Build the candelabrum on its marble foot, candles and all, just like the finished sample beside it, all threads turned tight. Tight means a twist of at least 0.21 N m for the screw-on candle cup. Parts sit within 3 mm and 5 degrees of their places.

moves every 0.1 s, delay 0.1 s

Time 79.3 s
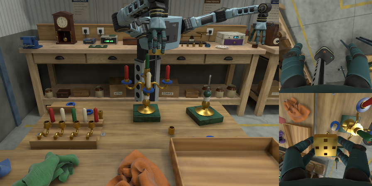C525 R529545461501597477483523596050t519467630i519534631m481533631r481467631e482520528 L714559609500600500486500401112t519566631i519434631m481434631r481566631e662519664

R614523598514493501500i499465488m499466489r499532490e558487497
R587524595513495501500i499465488m499466489r499532490e548491500
R559520579510496500500i499465488m499466489r499532490e535493502
R532513552507498500500i499465488m499466488r499532490e521497502
R513506526504499499500i499465488m499466488r499532490e510499501
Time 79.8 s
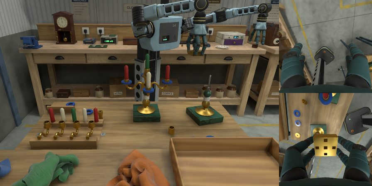C525 R578555501499600496473503596050t519467630i519534631m481533631r481467631e506514526 L715559609500600500486500401112t519566631i519434631m481434631r481566631e662519664

Ri499465488m499466489r499532490
Ri499465488m499466489r499533490
Ri499465488m499466488r499533489
Ri499465488m499466488r499533490
Ri499465488m499466488r499533490
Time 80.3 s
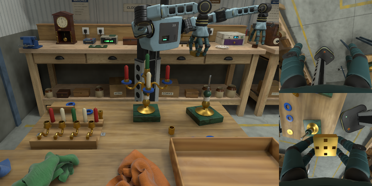C525 R581557507500600500472500596050t519467630i519534631m481533631r481467631e508514527 L715559609500600500486500401112t519566631i519434631m481434631r481566631e662519664

Ri499465487m499466488r499533489
R497497500i499465487m499466488r499533489
Ri499465487m499466488r498533489
Ri499465488m499466488r498533489
Ri499465488m498466488r498533489
Ri498465487m498466488r498533489
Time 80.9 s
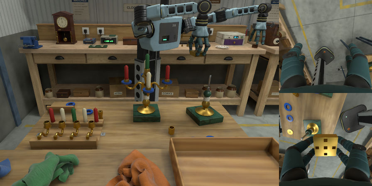C525 R581556507500600500472500596050t519467630i519534631m481533631r481467631e507514526 L715559609500600500486500401112t519566631i519434631m481434631r481566631e662519664

Ri498465487m498466488r498533489
Ri498465487m498466488r498533489
R499500499500495500500i498465487m498466488r498533489
R502504495500488500500i498465487m498466488r498533489
R505509490500475500500i498465487m498466488r498533489
R508513487500463500500i498465487m498466488r498533489
R509514485500453499500i498465487m498466488r498533489
R508513486500447499500i498465487m498466488r498533489
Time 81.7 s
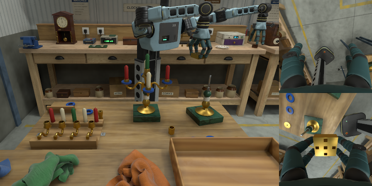C525 R583560504500600500449500586050t519467630i519534631m481533631r481467631e510516526 L715559609500600500486500401112t519566631i519434631m481434631r481566631e662519664

R508512487500444499500i498465487m498465488r498533489
R507511488500443500500i498465487m498465488r498533489
R509512487500444500500i498465487m498465488r498533489
R510514485500447500500i498465487m498466488r498533489
R510514486500455500500i498465487m498466488r498533489
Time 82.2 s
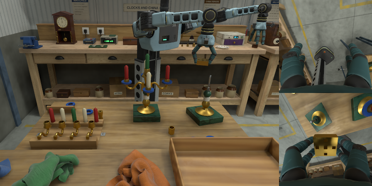C525 R587566498499600501402499520050t519467630i519534631m481533631r481467631e516521525 L715559609500600500486500401112t519566631i519434631m481434631r481566631e662519664

R508511488500466500500i498465487m498466488r498533489
R504507493500479500500i498465487m498465488r498533489
Ri498465487m498465488r498533489
R498499500499496499500i498465487m498465488r498533489
Ri498465487m498465488r498533489
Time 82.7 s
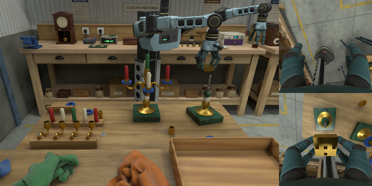C525 R591572493499600501404499472050t519467630i519534631m481533631r481467631e522524526 L715559609500600500486500401112t519566631i519434631m481434631r481566631e662519664

Ri498465487m498466488r498533489
R499498501i498465487m498466488r498533489
R501499494500501500500i498465487m498466488r498533489
R504500484i498465487m498465488r498533489
R506501475i498465487m498465488r498533489
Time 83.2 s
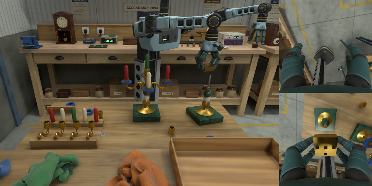C525 R591572492499600501404499471050t519467630i519534631m481533631r481467631e522524526 L715559609500600500486500401112t519566631i519434631m481434631r481566631e662519664

R507502471500500500500i498465487m498465488r498533489
R505503478i498465487m498466488r498533489
R502504489i498465487m498465488r498533489
R499504497i498465487m498466488r498533489
R497504501i498465487m498465488r498533489
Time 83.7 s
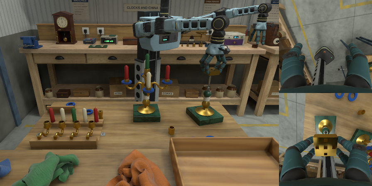C525 R594574482499600501404499471050t519467630i519534631m481533631r481467631e536527531 L715559609500600500486500401112t519566631i519434631m481434631r481566631e662519664

R497504502i498465487m498465488r498533489
R498504502t501521495i498465487m498465488r498533489
R498503501i498465487m498466488r498533489
Ri498465487m498466488r498533489
R498500501500500500500t500521495i498465487m498466488r498533489
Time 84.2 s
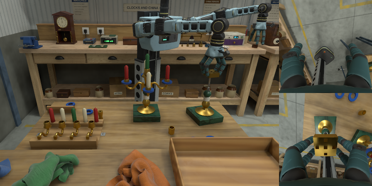C525 R594576482499600501404499471050t519467630i519534631m481533631r481467631e535528530 L715559609500600500486500401112t519566631i519434631m481434631r481566631e662519664

Ri498465487m498466488r498533489
Ri498465487m498466488r498533489
Ri498465487m498466488r498533489
R498503501i498465487m498466488r498533489
R498512501i498465487m498466488r498533489
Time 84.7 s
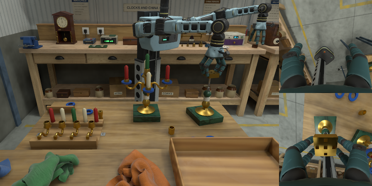C525 R594577482499600501404499471050t519467630i519534631m481533631r481467631e536528531 L715559609500600500486500401112t519566631i519434631m481434631r481566631e662519664

R498525501i498465487m498466488r498533489
R498536501i498465487m498466488r498533489
R498548501t499522494i500465488m500465488r500534489
R499542500t499523494i500463488m500464488r500535488
R498528502
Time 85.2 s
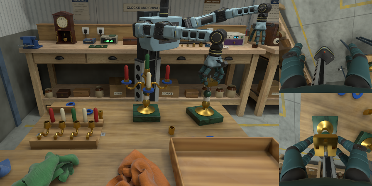C525 R594591482498600501404499471050t518467630i519533630m481533631r481467631e534535529 L715559609500600500486500401112t519566631i519434631m481434631r481566631e662519664

R498518502
R498510501
R498503501
hold
hold
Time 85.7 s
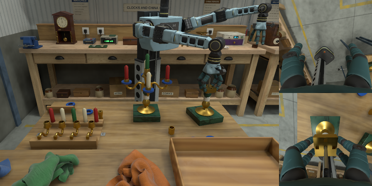C525 R594597482499600501404499471050t518467630i519534631m481533631r481467631e534537529 L715559609500600500486500401112t519566631i519434631m481434631r481566631e662519664

hold
R498499501t500516497i500473493m500474493r500525494
Rt500505499i500492499m500492499r500507499
Rt500499500i500501500m500501500r500499500
Rt500497500i500503500m500503500r500497500
Rt500495500i500505500m500505500r500495500
R498499502t500493500i500506500m500506500r500493500
Rr500495500
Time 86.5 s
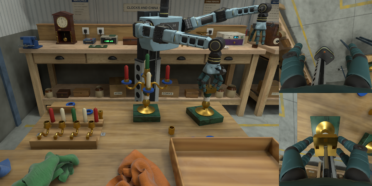C525 R594597482499600501404499471061t518461630i519539631m481538631r481461631e534537529 L715559610500600500486500401112t519566631i519434631m481434631r481566631e662519664

Rt500498501i500503500m500503500
Ri500501500m500501500
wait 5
R498500501
hold
hold
hold
R498488501
R497475501
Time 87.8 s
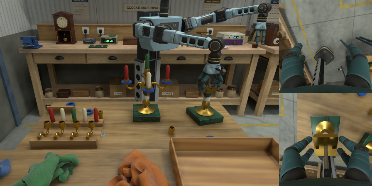C525 R594597482499600501404499471066t518459631i519541631m481541631r481459631e534537529 L715559610500600500486500401112t519566631i519434631m481434631r481566631e662519664

R496458501
R493446500
R485436498
R476432496
R462435492
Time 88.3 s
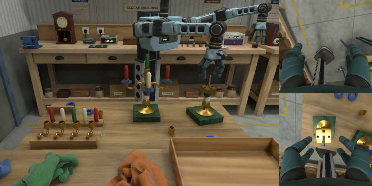C525 R591576481499600501404499472066t518459631i519541631m481541631r481459631e532529529 L715559610500600500486500401112t519566631i519434631m481434631r481566631e662519664

R450443489
R438456486e458478493
R430468484t500506500i500494500m500494500r500506500
R424481483t500512500i500488500m500488500r500512500
R422490483i500488500m500488500r500512500
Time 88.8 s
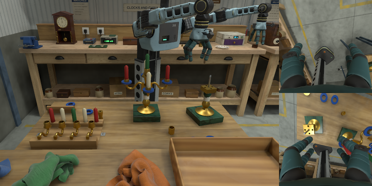C525 R568555475499600500404499471061t518462631i519539631m481539631r481461631e516518526 L715559610500600500486500401112t519566631i519434631m481434631r481566631e662519664

R421498483t500508499i500487499m500488499r500512499
R421502484t500503500i500496500m500496500r500504500
R421507485t500510498i500487497m500486497r500514497
R422509486500501500500t500500501i500501500m500501500r500499500
R422510487t500498500
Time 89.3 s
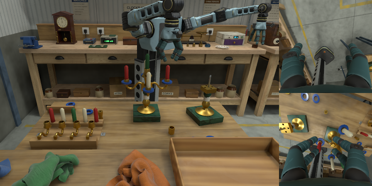C525 R534555467500600501404500471032t518476630i519524630m481523630r481476630e491520525 L714559609500600500486500401112t519566631i519434631m481434631r481566631e662519664

R422511488
R422511489r500497501
R422512491i500502501
R423514494
R424518498
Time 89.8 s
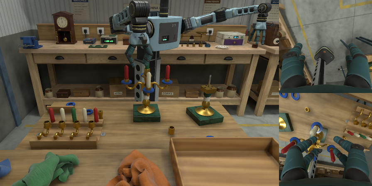C525 R500560462500600501404500472041t518471631i519528631m481528631r481472631e474526529 L714559609500600500486500401112t519566631i519434631m481434631r481566631e662519664

R426524503
R429532508
R436541514
R445550518
R455558523
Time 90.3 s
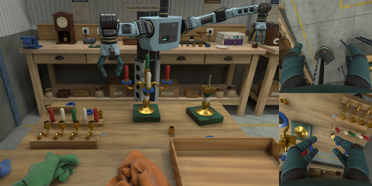C525 R467576464500600501404500472041t518471631i519529631m481528631r481472631e458535539 L714559609500600500486500401112t519566631i519434631m481434631r481566631e662519664

R463563525
R471566528e475521530
R477567529e480519528
R483566528499500499500e483517525
R487562526
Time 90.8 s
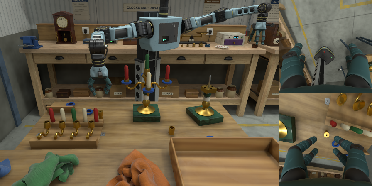C525 R454602474499600501404499472041t518471631i519529631m481528631r481472631e448543549 L714559609500600500486500401112t519566631i519434631m481434631r481566631e662519663

R491551522
R494536516
R498519509
hold
hold
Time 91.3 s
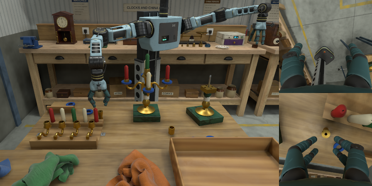C525 R451621482500600500404500472041t518471631i519529631m481528631r481472631e445546555 L714559609500600500486500401112t519566631i519434631m481434631r481566631e662519663

hold
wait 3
R501499500
hold
R501499501
hold
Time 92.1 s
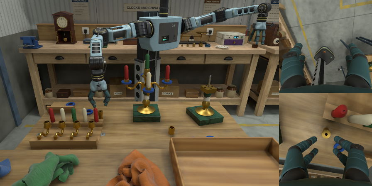C525 R452620481500600500404500472041t518471631i519529631m481528631r481472631e445546555 L714559609500600500486500401112t519566631i519434631m481434631r481566631e662519663

hold
R500499501
R500504501
R500516500
R500524500
R500526500
R500520501
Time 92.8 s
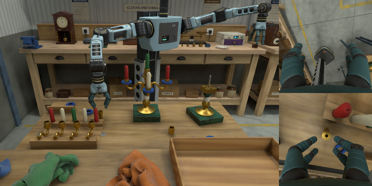C525 R452626481500600500404500472041t518471631i519529631m481528631r481472631e446545553 L714559609500600500486500401112t519566631i519434631m481434631r481566631e662519663

R499511501
hold
hold
R500499501t500510500i500489500m500490500r500511500
Rt500512500i500488500m500489500r500512500
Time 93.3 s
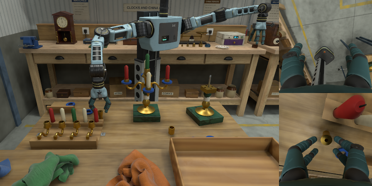C525 R451630481500600500404500472041t518471631i519529631m481528631r481472631e447545551 L714559609500600500486500401112t519566631i519434631m481434631r481566631e662519663

Rt500502500i500495499m500496500r500504499
Rt500510497i500482494m500484495r500517494
Rt500519491i500468484m500470485r500530484
Rt500529485i500459473m500460474r500540474
Ri500461474m500472480r500528480
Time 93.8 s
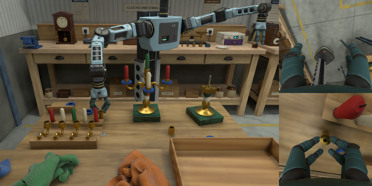C525 R451630481500600500404500472021t518480630i519518630m481509627r481492627e447545551 L714559609500600500486500401112t519566631i519434631m481434631r481566631e662519663

Rt500529486i500459473m500474482r500526483
Rt500528486i500458472
hold
Ri500459473m500474482r500525482
Rt500526487i500460474m500475483r500524483
R500496501t500525488i500461476m500476484r500522484
R500492501i500462477m500477485r500522485
R501482501t500525489
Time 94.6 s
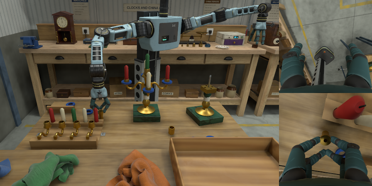C525 R451630481500600500404500472020t518482629i519518630m481506626r481496626e447545551 L714559609500600500486500401112t519566631i519434631m481434631r481566631e662519663

R501468501
R503452499
R504438498t500524489i500463478m500478486r500521486
R508429495
R513426492501500500500t500523490i500464479m500479487r500519487
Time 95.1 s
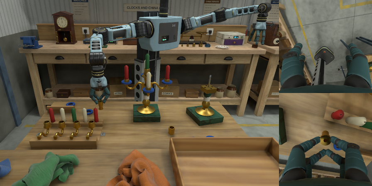C525 R453612480500600499404500472020t518482630i519518630m481506626r481496626e444545556 L714559609500600500486500401112t519566631i519434631m481434631r481566631e662519663

R518427488
R524429484501499500500i500465480r500519488
R529431481
R535435479500498500500
R541439477
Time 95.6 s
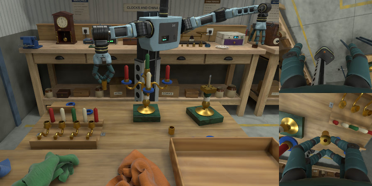C525 R462581474500600500404500471020t518482630i519518630m481506626r481496626e448540550 L714559609500600500486500401112t519566631i519434631m481434631r481566631e662519663

R548445476500498500500
R553451475500498501500t500522490m500480488r500518488e545473462
R558457476500498501500
R562463477500498501500
R566470480500497500500
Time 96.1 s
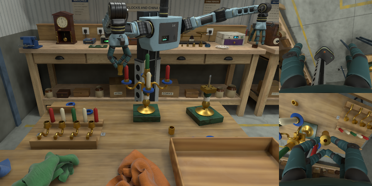C525 R484559462500600501405500469020t518482630i519518630m481506626r481496626e465530534 L714559609500600500486500401112t519566631i519434631m481434631r481566631e662519664

R570477485500497500500
R573483491499497500500
R575489498499497500500
R575495506499497500500
R573501514500497500500
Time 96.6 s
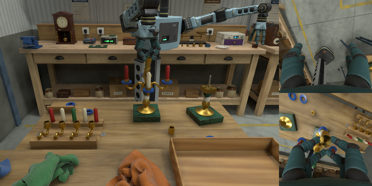C525 R515551457499600501407500464020t518482630i519518630m481506626r481496626e489522525 L714559609500600500486500401112t519566631i519434631m481434631r481566631e662519664

R571505521
R569508527500498500500
R568511531500498499500
R566513535500497499500
R564515537e520503499
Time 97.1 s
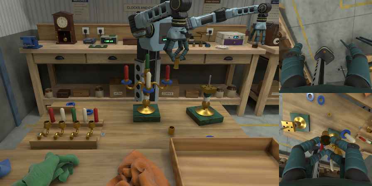C525 R547554467498600501408499461020t518482630i519518630m481506626r481496626e501523524 L714559609500600500486500401112t519566631i519434631m481434631r481566631e662519664

R562516540500498500500
R562516541500498499500
R560516541501498499500
R558515538501498499500
R550512533
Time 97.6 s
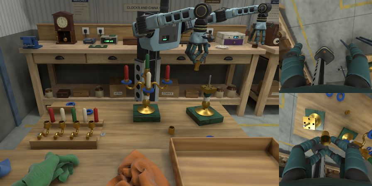C525 R575561484498600501409499458020t518482630i519518630m481506626r481496626e511524524 L715559609500600500486500401112t519566631i519434631m481434631r481566631e662519664

R539508525500498499500
R524504516
R511501508
hold
hold
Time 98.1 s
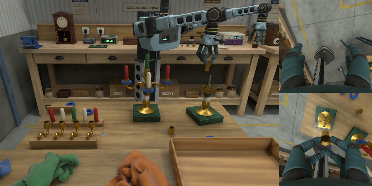C525 R589564493498600502410499456020t518482630i519518630m481506626r481496626e522525525 L715559610500600500486500401112t519566631i519434631m481434631r481566631e662519664

hold
hold
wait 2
R497499501
hold
hold
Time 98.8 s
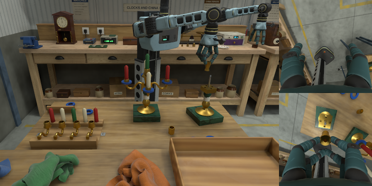C525 R589564493499600502410500456020t518482630i519518630m481506626r481496626e522525525 L715559609500600500486500401112t519566631i519434631m481434631r481566631e662519664

hold
R501501494
R505503487
R507505483
R508505483499500500500
R505506488t501522491i499465479
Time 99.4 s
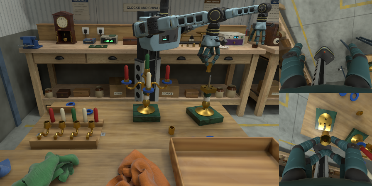C525 R591566488499600502410500456020t518482630i519518630m481506626r481496626e528526527 L715559609500600500486500401112t519566631i519434631m481434631r481566631e662519664

R501506495
R499506499
R498505501
R498505501i499465480m500481488r500518489
R498505501
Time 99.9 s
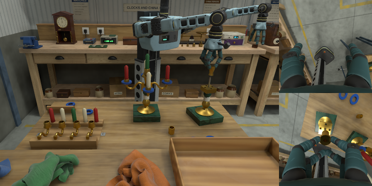C525 R592568486499600501410499456020t519482630i519518630m481506626r481496626e530527528 L715559609500600500486500401112t519566631i519434631m481434631r481566631e662519664

R498504501t499521491i499466480
hold
hold
R498498500
R498492501
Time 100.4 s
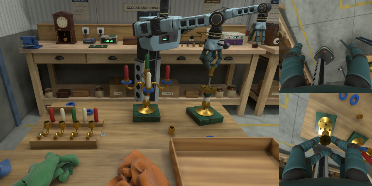C525 R592569486499600500410499456020t518481630i519518630m481506626r481496626e529527528 L715559610500600500486500401112t519566631i519434631m481434631r481566631e662519664

R495489507
R492488515
R488491520
R488494520
R491497514
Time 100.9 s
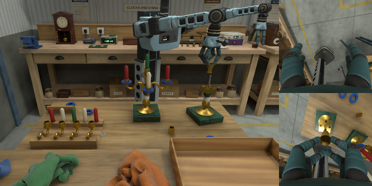C525 R590565489499600501410499456020t518481630i519518630m481506626r481496626e525526526 L715559609500600500486500401112t519566631i519434631m481434631r481566631e662519664

hold
hold
hold
hold
R501500495500500499500
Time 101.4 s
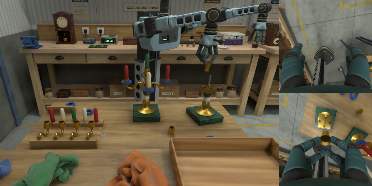C525 R588565492499600501410499456020t518481630i519518630m481506626r481496626e521526525 L715559609500600500486500401112t519566631i519434631m481434631r481566631e662519664

R505501487
R508503482501500499500
R508504482
R505505488500500499500
R501505494
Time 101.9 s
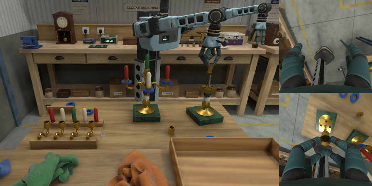C525 R591566487499600503410501456020t518481630i519518630m481506626r481496626e528526527 L715559609500600500486500401112t519566631i519434631m481434631r481566631e662519664

R499505499
R498505500
R498506501
R498506501
hold
